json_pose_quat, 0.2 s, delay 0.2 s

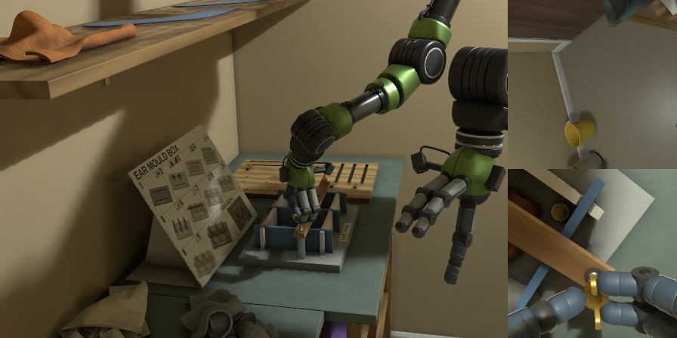R 609 -119 115, 0 0 -100, -9 100 0, 8, tips 0 -13 130, 12 11 130, -12 12 130. L 683 498 325, 66 30 -69, -63 -29 -72, 126, tips 0 75 145, 12 -74 147, -12 -74 147. Base. Camera 1128 1125 690, -30 -90 -31, -94 33 -5
{"right": {"position": [0.609, -0.119, 0.115], "rotation": [0.002, -0.043, 0.999, 0.000], "gripper": 0.008, "thumb": [0.000, -0.013, 0.130], "index": [0.012, 0.011, 0.130], "middle": [-0.012, 0.012, 0.130]}, "left": {"position": [0.683, 0.498, 0.325], "rotation": [0.331, -0.775, 0.495, -0.212], "gripper": 0.126, "thumb": [0.000, 0.075, 0.145], "index": [0.012, -0.074, 0.147], "middle": [-0.012, -0.074, 0.147]}, "base": [0.000, 0.000, 0.000]}

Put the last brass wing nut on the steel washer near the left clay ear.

{"right": {"position": [0.610, -0.120, 0.116], "gripper": 0.000, "thumb": [0.000, -0.010, 0.129], "index": [0.012, 0.008, 0.128], "middle": [-0.012, 0.008, 0.128]}}
